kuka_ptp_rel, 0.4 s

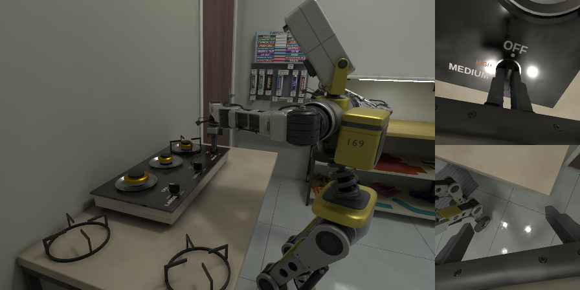R joints 115 115 -93 121 -69 93 -43, 275 -413 234, 28 38 -88, 81 -59 0, 110. L joints 85 -7 -89 35 -94 87 -113, 570 -12 106, 1 1 -100, 42 -91 0, 11. Torso joints 400. Base. Camera -187 874 517, 61 -73 -32, -77 -64 2

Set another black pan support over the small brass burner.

R: GRIP(110.0)
L: PTP_REL {A1 -0.01, A2 -0.15, A3 0.01, A4 -0.36, A5 0.05, A6 0.04, A7 -0.18}
L: GRIP(25.7)
